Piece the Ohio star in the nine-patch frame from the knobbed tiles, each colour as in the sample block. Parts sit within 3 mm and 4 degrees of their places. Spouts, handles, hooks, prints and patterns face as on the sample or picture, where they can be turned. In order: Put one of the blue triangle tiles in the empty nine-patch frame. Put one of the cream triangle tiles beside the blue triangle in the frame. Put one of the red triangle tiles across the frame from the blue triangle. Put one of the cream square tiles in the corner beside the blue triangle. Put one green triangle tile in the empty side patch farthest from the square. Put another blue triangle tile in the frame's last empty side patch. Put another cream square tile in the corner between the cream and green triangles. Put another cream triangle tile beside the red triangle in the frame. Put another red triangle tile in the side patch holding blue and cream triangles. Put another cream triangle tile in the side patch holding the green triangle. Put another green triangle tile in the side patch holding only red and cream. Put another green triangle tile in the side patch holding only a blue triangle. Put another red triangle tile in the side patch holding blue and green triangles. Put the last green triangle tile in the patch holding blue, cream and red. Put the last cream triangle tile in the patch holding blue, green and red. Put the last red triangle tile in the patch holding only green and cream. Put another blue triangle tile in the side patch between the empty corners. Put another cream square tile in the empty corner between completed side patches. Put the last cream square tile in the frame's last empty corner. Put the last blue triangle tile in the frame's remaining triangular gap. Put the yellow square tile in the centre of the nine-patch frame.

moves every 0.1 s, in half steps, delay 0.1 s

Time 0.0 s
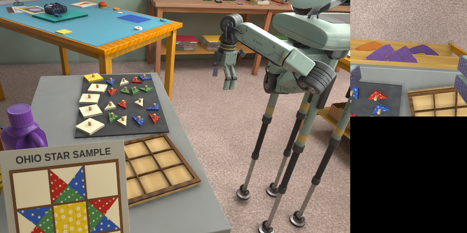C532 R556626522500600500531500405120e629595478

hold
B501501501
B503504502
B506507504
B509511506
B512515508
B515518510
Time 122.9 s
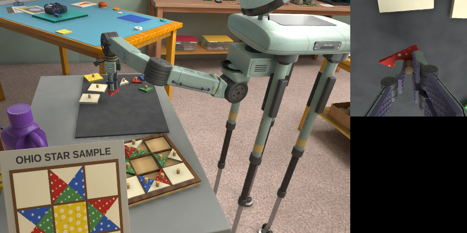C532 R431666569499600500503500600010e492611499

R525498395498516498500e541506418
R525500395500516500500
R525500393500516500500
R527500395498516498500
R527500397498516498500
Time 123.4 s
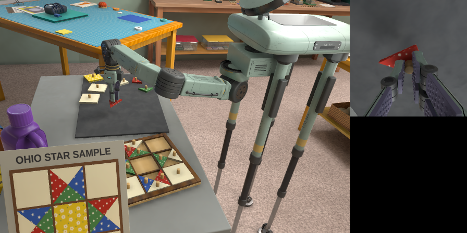C532 R438666541499600500518500598010e506613478

R525500393500516500500
R525500393500514500500
R527500395498514498500
R527500397498516498500
R525500397500516500500
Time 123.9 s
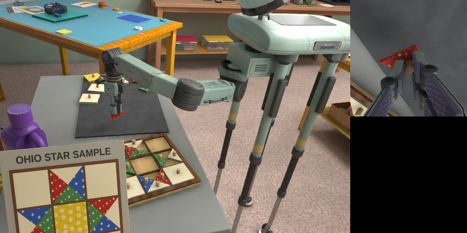C532 R445666513500600500532500595010e522614463

R525502393500516500500
R525502397500516500500
R525500395498516500500
R525500393498516500500
R525502397500516500500
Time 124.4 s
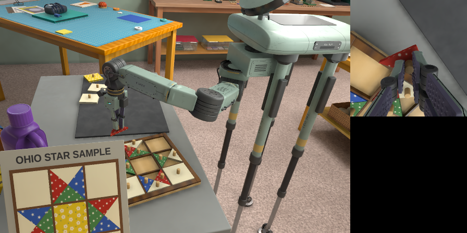C532 R452666484500600500546500589010e538617453

R527504397500514500500
R527502393498514500500
R525502397498516500500
R524504399498516500500
R525506397500516500500
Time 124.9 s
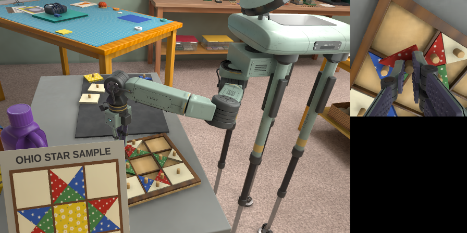C532 R459667456500600500559500581010e549620449

R523506409500516500500
R519504426498516500500
R513502452498512500500
R508502469498508500500
R503502484
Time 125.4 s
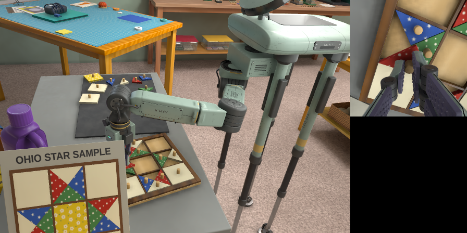C532 R464668436500600500569500573010e552621448

R501500496
hold
hold
R500512500
R500526500500498500500
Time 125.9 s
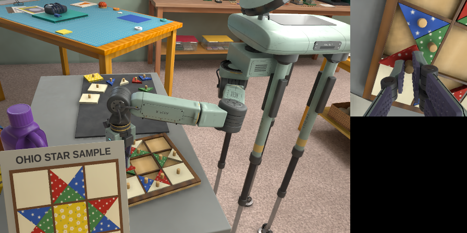C532 R464668435500600500569500572010e553622448

R498530500
R498528500
R500522500
R502520500
R500514500e500514498
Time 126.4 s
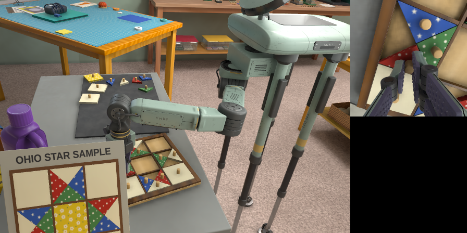C532 R464675435500600500569500573010e553625447

R500510500
R500506500
hold
hold
R500500500500500500514
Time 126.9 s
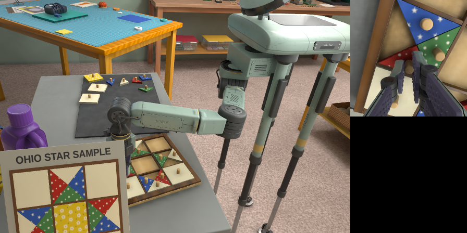C532 R464677435500600500569500573010e553626447

hold
hold
hold
hold
hold
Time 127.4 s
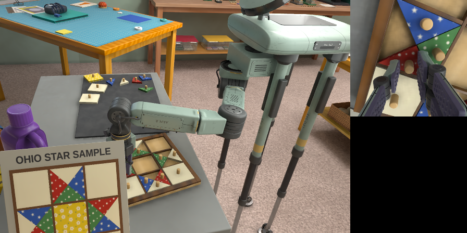C532 R464677435500600500569500573024e553626447

hold
R498498500
R500494500
R500488500
R501474506
R501456518
R500454543
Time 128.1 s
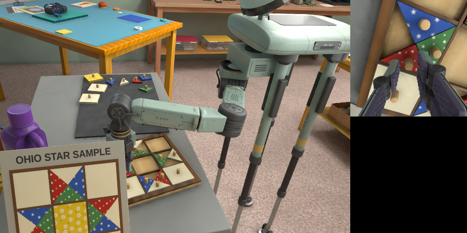C532 R464671437500600500569500573024e553624447

R503462576500502500500
R503476598
R504488604500502500500
R503492608502504500500
R505496607
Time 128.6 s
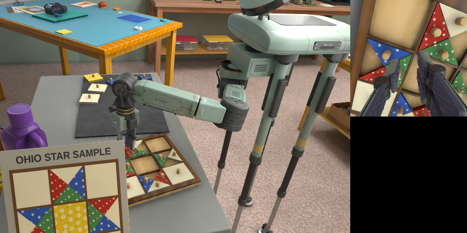C532 R465665461499600499570501571024e553619448

R505498609502502498500
R503500608502504498500
R503498608
R502498610502504500500
R503500606
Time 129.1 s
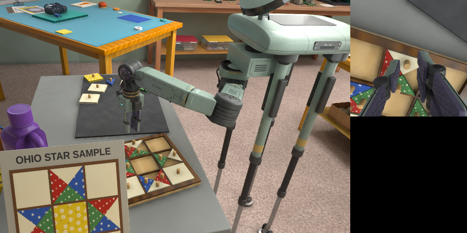C532 R466664490500600500572501569024e546616450

R503502606500502500500
R504500604500504500500e447494521
R503500606
R503500606502502498500
R504500604502502498500
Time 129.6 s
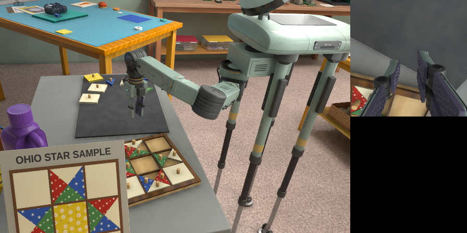C532 R467665519500600499574500567024e531613457

R503502606502504500500
R503502608
R505502609500504500500
R505502607
R503502606502502500500
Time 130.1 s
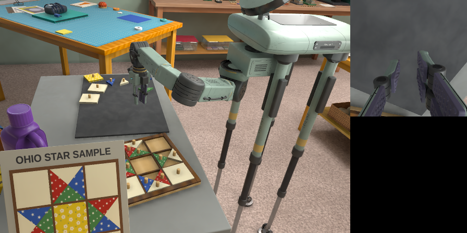C532 R468665548500600499576501565024e514609471

R503502606502504500500
R503502606
R503504606502502500500
R503506608502504500500
R503508608
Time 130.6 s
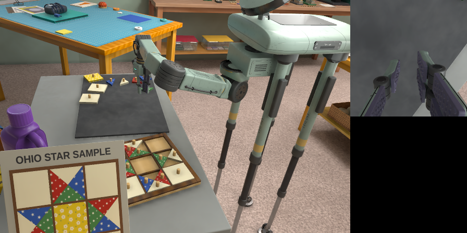C532 R469666577500600500578500563024e498606492

R503508606500502500500
R503510606500502500500
R504510600502504502500
R504510582502504502500
R501508561
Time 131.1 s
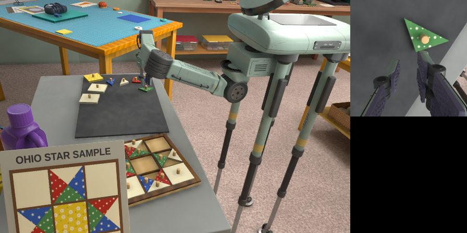C532 R470669604500600499580500561024e488607516

R501506541502502500500
R500504522
hold
hold
hold
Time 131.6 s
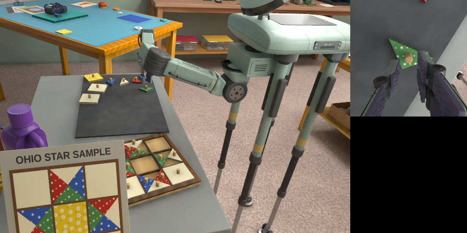C532 R470670610500600500580500560024e487607521

hold
R500514500
R498528500
R498534500
R500532500500500500476
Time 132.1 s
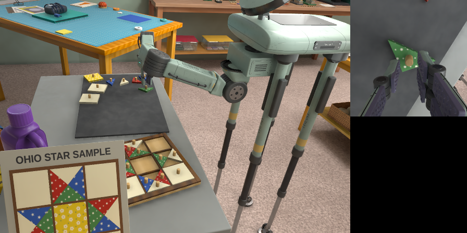C532 R470674610500600500580500560024e486610521

R502526500
R500516500
hold
R500502500
hold
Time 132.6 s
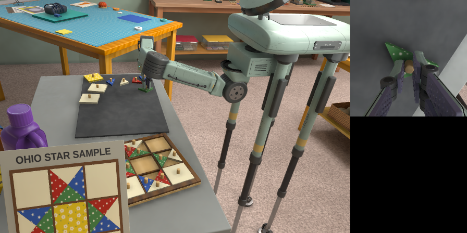C532 R470678610500600500580500560011e486611521

hold
hold
hold
R500492500
R500480498
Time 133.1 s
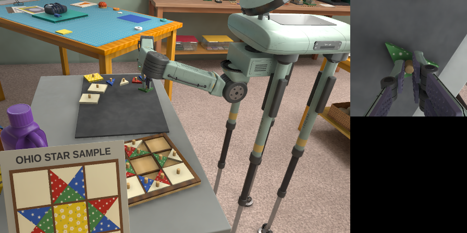C532 R470678610500600500580500560010e486611521

R501462486
R504450468
R508458434e520486436
R511470404500498500500
R514482391500496498500
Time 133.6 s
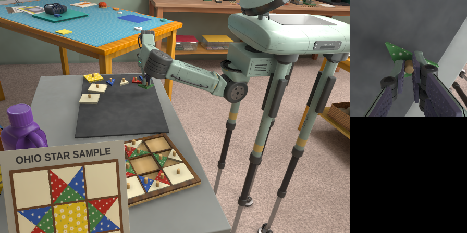C532 R471668597499600501580500560010e491607508

R513488384498494498500
R512496388
R512498386498496500500
R514498389498496500500
R515498385498494498500
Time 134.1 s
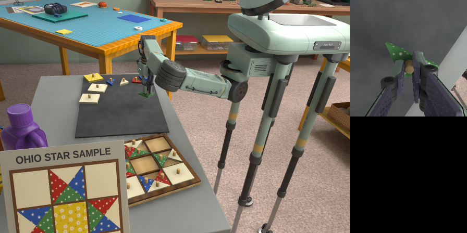C532 R475666566499600500577501564010e505606481

R513500384
R513500384500496500500
R512502388500494500500
R512502388
R512500388498496498500
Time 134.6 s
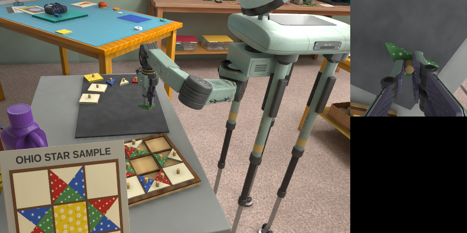C532 R478666536499600501574500567010e528611460

R512500386498496500500e586524451
R512500390498496500500e583526458
R512500388498496500500
R512500386498494500500
R514502389
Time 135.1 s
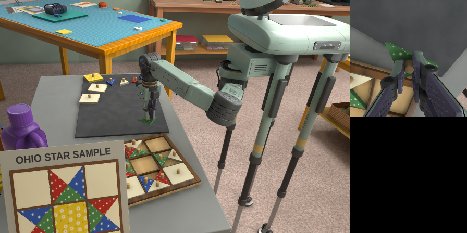C532 R482666505500600501571500570010e551618449

R512502388498496500500
R512502388498494500500
R512502388e568488496
R512502388500496500500e563478501
R512500386500496500500e549494501
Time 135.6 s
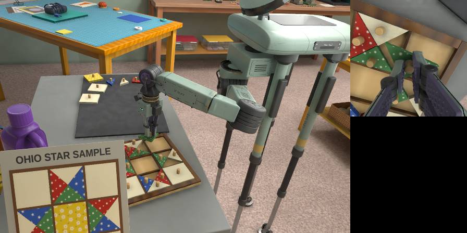C532 R485666475500600501569500573010e570618446

R514504389498496500500
R512506386498494500500
R512504390
R511504402498496500500
R510504421498496500500
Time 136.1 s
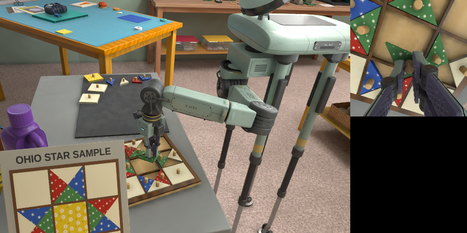C532 R489667446500600501566499575010e578621446

R506504444498496502500
R502502468
R501500484498498500500
R499500496
hold
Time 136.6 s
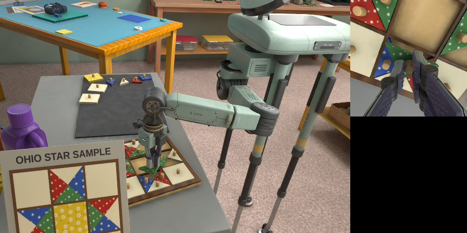C532 R490668437500600500564500577010e578621446

hold
R500514500
R500528500502498500500
R500530500
R498526500
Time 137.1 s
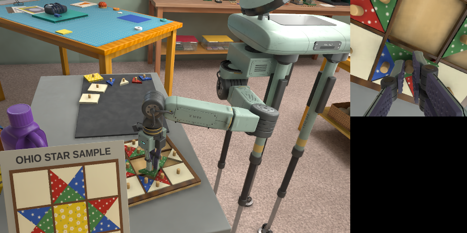C532 R490672437500600501563500578010e579624446

R500522500
R500520500
R500516500
R500510500
hold
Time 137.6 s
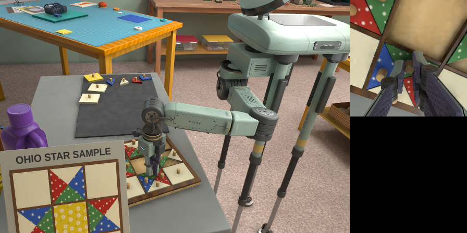C532 R490677438500600500563500577010e579626445

R500502500
hold
hold
R500502500500500500514
hold
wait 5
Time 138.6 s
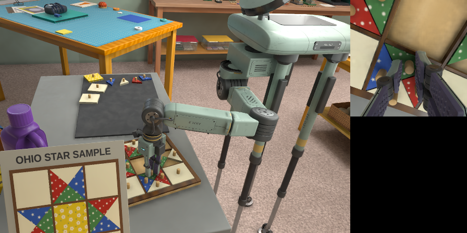C532 R490677438500600500563500577025e579626445

hold
R500498500
hold
R500494500
R500488500
R497474506
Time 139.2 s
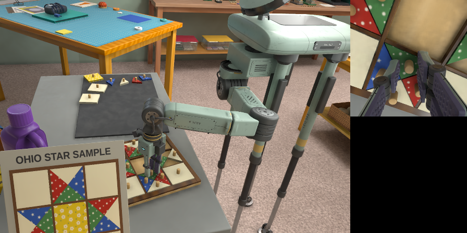C532 R490676438500600500563500577024e579625445

R495456517
R489452541
R479464573
R473478595500502500500
R471488603
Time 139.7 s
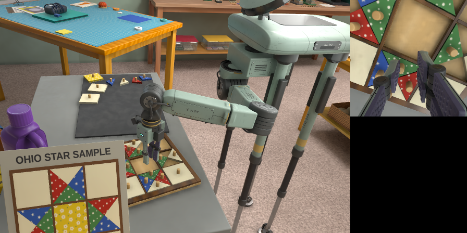C532 R486667449500600500563500577024e575619446

R471492603500502500500
R471496606500504500500
R471498603
R471498603502502500500
R471498603502504500500
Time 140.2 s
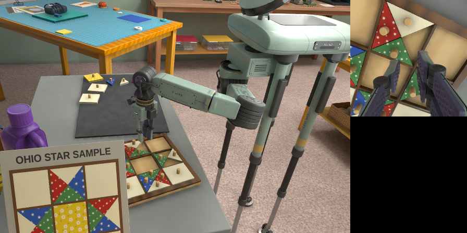C532 R478665477500600499565501576024e561615448

R469500604
R469500606
R471500603502502500500
R471500605502504500500
R471500605
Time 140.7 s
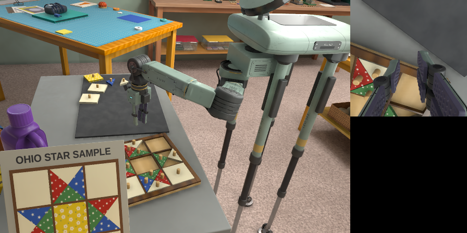C532 R470665505500600500567500574024e541611454

R469500604500502500500
R469500602500504500500
R471500603
R471500605502502500500e421498555
R471500606
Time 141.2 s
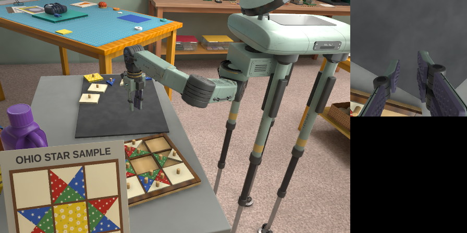C532 R462665533500600499569500572024e519608467

R471502605502504502500
R471502603
R469500604
R469500602500502500500
R471502605500504500500
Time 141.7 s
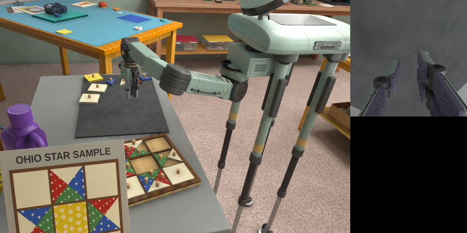C532 R454665561500600500571500571024e501607487

R471504605
R471502603502502502500
R469504602502504502500
R469504602
R471506603502502500500
